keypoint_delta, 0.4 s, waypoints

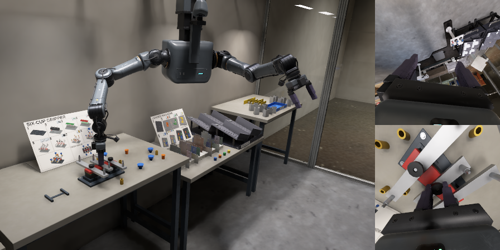R -444 715 1470, 0 100 0, 32 0 -95, 27. L 591 300 1378, 50 83 -27, 83 -36 42, 94. Base. Camera 1658, 2 31 95, 100 -5 0

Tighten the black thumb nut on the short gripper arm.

R500500501495500510505500490 L500500500 B500500500
